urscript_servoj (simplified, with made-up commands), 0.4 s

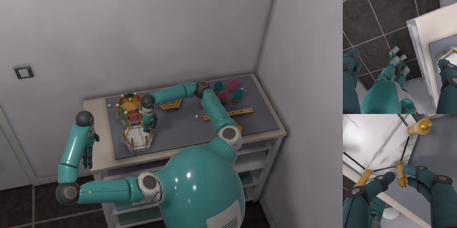R joints 107 41 -70 99 -88 96 -38, 461 -30 92, 3 -6 -100, 49 -87 7, 16, tips 0 -17 145, 12 14 146, -12 18 146. L joints 124 101 -69 115 -58 111 4, 355 340 287, 0 1 -100, 73 -69 -1, 126, tips 0 75 145, 12 -74 147, -12 -74 147. Torso joints 434. Base. Camera -631 598 1682, 53 -37 -76, -56 -83 1
right: servoj([1.8690, 0.7152, -1.2192, 1.7350, -1.5347, 1.6835, -0.6577])
right: rq_move(223)
right: set_thumb([0.000, -0.017, 0.145])
right: set_index([0.012, 0.014, 0.146])
right: set_middle([-0.012, 0.018, 0.146])
left: servoj([2.1708, 1.7644, -1.2042, 1.9996, -1.0178, 1.9362, 0.0765])
left: rq_move(0)
left: set_thumb([0.000, 0.075, 0.145])
left: set_index([0.012, -0.074, 0.147])
left: set_middle([-0.012, -0.074, 0.147])
set_torso([0.434])
set_base([0.000, 0.000, 0.0000])

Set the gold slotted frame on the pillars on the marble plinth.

right: servoj([1.8946, 0.7202, -1.2013, 1.7278, -1.5071, 1.7075, -0.6603])
right: rq_move(200)
right: set_thumb([0.000, -0.022, 0.146])
right: set_index([0.012, 0.022, 0.147])
right: set_middle([-0.012, 0.023, 0.146])
left: servoj([2.1710, 1.7653, -1.2042, 2.0003, -1.0177, 1.9359, 0.0764])
set_base([0.000, 0.000, -0.0002])
